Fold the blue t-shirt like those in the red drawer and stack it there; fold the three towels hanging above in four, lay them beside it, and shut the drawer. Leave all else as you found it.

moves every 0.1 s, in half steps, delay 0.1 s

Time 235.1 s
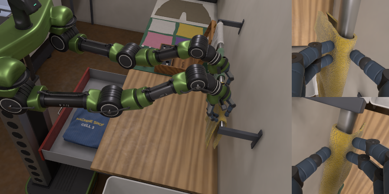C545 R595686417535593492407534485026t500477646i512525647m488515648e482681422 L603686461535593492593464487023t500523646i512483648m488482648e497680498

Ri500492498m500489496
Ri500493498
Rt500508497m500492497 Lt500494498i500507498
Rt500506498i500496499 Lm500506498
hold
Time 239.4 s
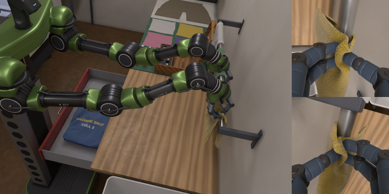C545 R594685417535593492407534485000t500493641i512511643m488508645e482680423 L603684461535593492593464487001t500510642i512491645m488493644e497679498

R496494501i500490496 L496496503
R496494501t500515492m500481491 L496494503
R494494501i500490496 L494494501
R494492501 L494492501
R492490502i500490496 L492492502
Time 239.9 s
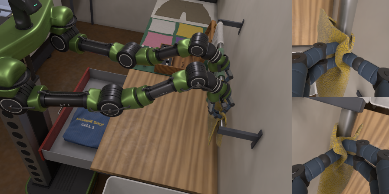C545 R594684417535593492407534485000t500493641i512510643m488507646e482680423 L603683461535593492593464487001t500510642i512491645m488493644e497679498

R492490502 L491490504
R490488502 L491488504
Ri500490496
hold
hold
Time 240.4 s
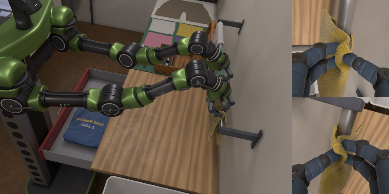C545 R594682417535593492407534485000t500493641i512510643m488507646e482679423 L602682462535593492593464487001t500510642i512491645m488493644e497678498

Rt500516492m500481491 L494498501
hold
hold
hold
Ri500489496
hold
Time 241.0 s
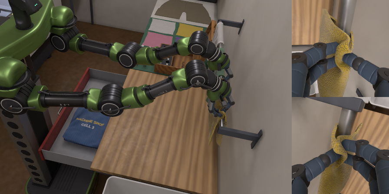C545 R594682417535593492407534485000t500493642i512510644m488507646e482679423 L602682461535593492593464487001t500510642i512491645m488493644e497678498

hold
R494498501i500489495
R494490501e500480498 L495490503e500482500
R494474501t500517491e500464498 L495474503e500464502
R494454501e498444498 L494454501e498444502
R494446501e498436498 L494446501e498434502
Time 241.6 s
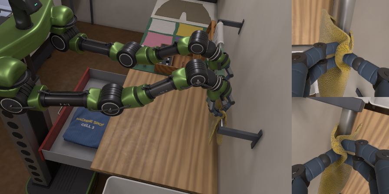C545 R594680417535593492407534485000t500493642i512509644m488506646e482678423 L602680462535593492593465487001t500510642i512491645m488493644e496677498

R494446501e498436498 L494446501e498436502
R494446501e500436498 L494446501e500436502
R496444501e500434498 L495446503e500436502
R496444501e500434498 L495444503e500434502
R494444501e500434498 L495444503e500434502
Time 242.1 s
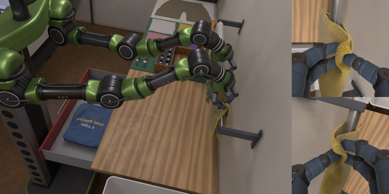C545 R594669417535593492407534485000t500493642i512509644m488507646e482666423 L602669461535593492593464487001t500510642i512491645m488493644e496665498

R494448501e500440498 L494448501e500438502
R494450501e500442498 L494450501e500442502
R494456501e500450498 L494456501e500450502
R494470501 L495470503
hold
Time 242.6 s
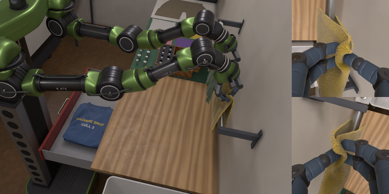C545 R594658417535593492407534485000t500493642i512509644m488507646e482656423 L602658461535593492593464487001t500510642i512491645m488493644e496655498

hold
hold
L494496501
hold
hold
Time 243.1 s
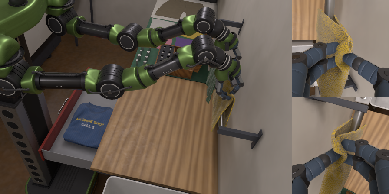C545 R594657417535593492407534485000t500493642i512509644m488507646e482654423 L603657462535593492593465487001t500510642i512491645m488493644e497653498

hold
hold
hold
R478498504499500496500 L481498506499500496500
R459498508499500494500 L461498510496500493500
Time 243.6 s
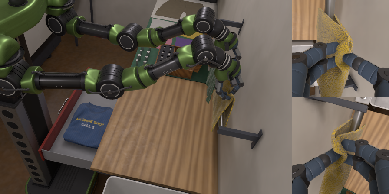C545 R594657417535593492407534485000t500493642i512509644m488507646e482654423 L602657461535593492593464487001t500510642i512491645m488493644e496653498

R433500513498498488500 L437500512496498489500
R414498517497498486500 L418502516493498485500
R396504519494498481500 L400506518490498482500
R383510519494500479500 L385512519488500480500
R379522516494500479500 L379522518487502478500t500483492
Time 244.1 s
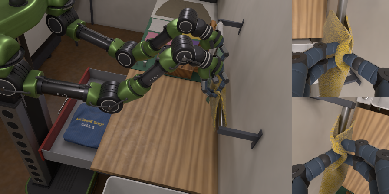C545 R579657420545589491411543483000t500493642i512509644m488506646e481676424 L589657464544589488588454490001t500510642i512491645m488493644e495676497

R380532514496500478500 L381532516487504478500
R385544508496498480500 L386546510486508480500
R393556503496498482500 L391556507487510484500i500516493
R406564498497494486500 L398564502490508492500
R421570493500488490500 L402568499494504501500
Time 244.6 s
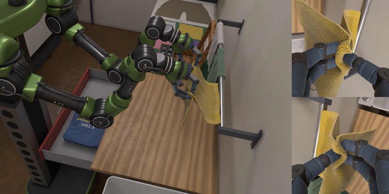C545 R556665422558580488419556481000t500493642i512509644m488506646e472704426 L566665466556580478580441491001t500510642i512492645m488493644e485705498

R440572487503482495500 L405572494494498511500
R454576483504476499500 L409574492496494519500i500516492
R464578481505474503500 L412576487495492527500
R472578481505472505500 L415578484494490532500
R478578484506470509500 L421576483491488536500
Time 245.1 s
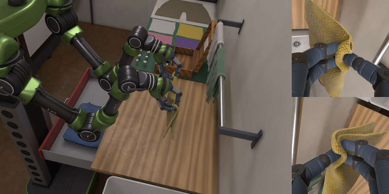C545 R545681420561579498424558470000t500493642i512509644m488506646e459722420 L546681465549584475586449496001t500510642i512492645m488493645e473720498

R483574485504470511500 L427574484489486537500
R486572489504470511500 L432572485487486537500
R488568490503472514500 L435568482485486536500m500515493
R490564492503472514500 L442566483482484534500
R491562494501474514500 L445562480480484533500
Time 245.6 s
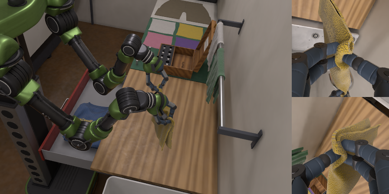C545 R542697417553584513427553456000t500493642i512509644m488506646e452730413 L532697461529591471596473508000t500510642i512492645m488493645e466727497

R493560493499474515500 L447560482478484533500
R493558495498476513500 L449558481478482531500i500517492
R493556495496476513500 L451556481476482531500
R491554498496478513500 L453556481475482529500
R491552498495478515500 L453554481475480527500
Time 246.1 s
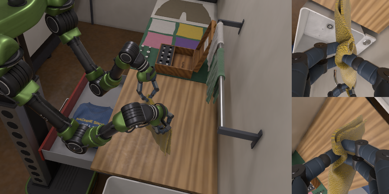C545 R541710415542588521432546443000t500493642i512509644m488506646e449731410 L521710456512590459597497523000t500510642i512492645m488493645e461733500

R492550500495478515500 L455552480477480527500
R492548500494478513500 L455552480477480527500
R490548502494478513500 L457550480477478527500
R490548502492480512500 L457550480475478527500
R488548502492480512500 L459550480475478527500
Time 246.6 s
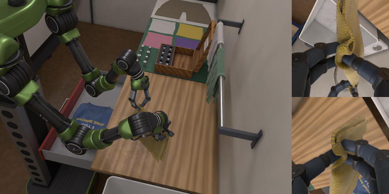C545 R539721415529593523437537431000t500493642i512509644m488506646e449731409 L512721451502583445591521535000t500510642i512492645m488493645e453739505

R489548504492480512500 L457550480477478527500
R487548505494480509500 L457550480479476527500
R485548505494480509500 L457550478481476528500
R483548505493480507500 L455552476481476528500
R479550506493478507500 L452552475481476528500
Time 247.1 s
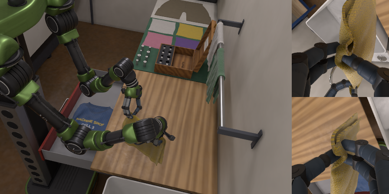C545 R537731415519596522446529421000t500493642i512509644m488506646e448732409 L503731446497573432578544545000t500509642i512492645m488493645e444745510

R477550507495478505500 L452552475483476530500
R475550507497478505500 L450552475486476531500
R473550507497480505500 L450554473486476531500
R469552508499480504500 L448554474488478533500
R465550511498478502500 L446552474488478533500
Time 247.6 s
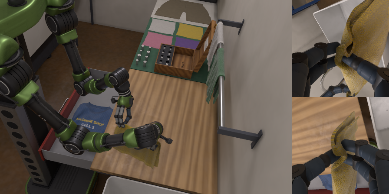C545 R532742417512597521457524413000t500493642i512509644m488506646e446734410 L493742440495564424557564550000t500509642i512492645m488493645e435750515

R462548512498478502500 L444550474489482535500
R458546512498480502500 L442548477489482537500
R454544513498482502500 L439546480487486537500
R450542514498482502500 L437542482489488537500
R448536514498482502500 L438536484489490537500
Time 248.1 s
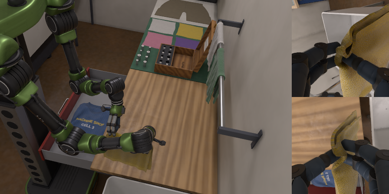C545 R524752419507597521470523407000t500493642i512509644m488506646e440738412 L482753434490556418532580550000t500509642i512492645m488493645e427752520

R450530514498484500500 L442530487491492535500
R456522513498488500500 L449524492491496528500
R462516512498492500500 L458518496494498522500
R475508507498494502500 L473510497497498515500
hold
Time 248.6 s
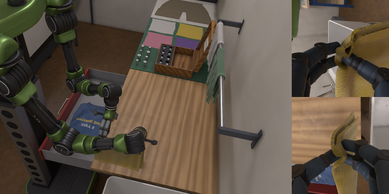C545 R515758421505598521478521405000t500493642i512509644m488506646e433743414 L472758432483548414513587547000t500509642i512492645m488493645e422754524

R494500501
hold
hold
hold
L496498503
